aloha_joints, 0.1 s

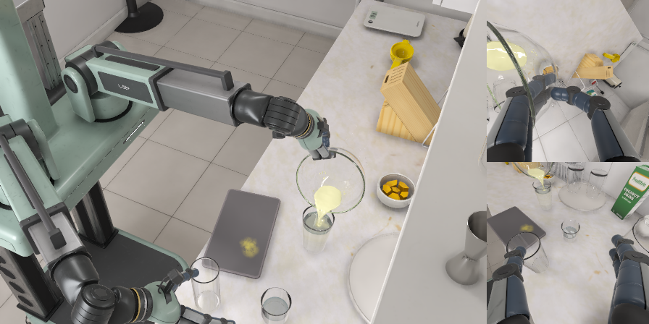R joints 29 95 86 55 -85 3, 617 -254 1085, 51 65 -57, 82 -56 9, 126, tips 0 -75 146, 12 74 147, -12 74 147. L joints -13 106 203 -43 -96 -69, 696 194 1172, 25 64 -73, -37 75 54, 0, tips 0 -14 127, 12 -27 150, -12 -27 150. Torso joints 671. Camera 891 -668 2018, -29 61 -73, 90 44 0
[-0.223, 1.846, 0.203, -0.753, -1.672, -1.196, 0.00, 0.000, -0.014, 0.127, 0.012, -0.027, 0.150, -0.012, -0.027, 0.150, 0.500, 1.658, 0.086, 0.952, -1.484, 0.053, 1.00, 0.000, -0.075, 0.146, 0.012, 0.074, 0.147, -0.012, 0.074, 0.147, 0.671]

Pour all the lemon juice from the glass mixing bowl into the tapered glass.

[-0.247, 1.841, 0.204, -0.800, -1.676, -1.186, 0.00, 0.000, -0.029, 0.108, 0.012, -0.006, 0.145, -0.012, -0.005, 0.144, 0.501, 1.658, 0.086, 0.953, -1.484, 0.053, 1.00, 0.000, -0.075, 0.146, 0.012, 0.074, 0.147, -0.012, 0.074, 0.147, 0.671]
